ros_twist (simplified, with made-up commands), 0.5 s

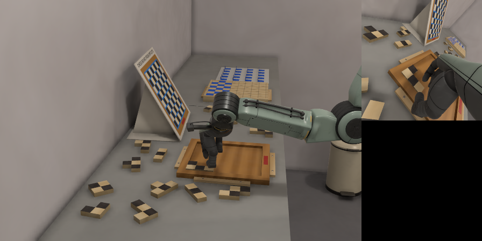R 581 -162 54, -1 -4 -100, 12 -99 4, 19, tips 23 29 129, 23 83 130, 8 52 89, -13 48 80. Base. Camera 693 1118 660, -2 -94 -34, -100 2 0

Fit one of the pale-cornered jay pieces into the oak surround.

twist: {linear: {x: -0.036, y: 0.094, z: 0.001}, angular: {x: 0.01, y: -0.01, z: 1.27}}
gripper: {position: 0.020}
thumb: {thumb_x: 0.000, thumb_y: 0.000, thumb_z: 0.000}
index: {index_x: 0.000, index_y: 0.000, index_z: 0.000}
middle: {middle_x: 0.000, middle_y: 0.000, middle_z: 0.000}
ring: {ring_x: 0.000, ring_y: 0.000, ring_z: 0.000}
cmd_vel: {linear: {x: 0.000, y: 0.000}, angular: {z: 0.000}}
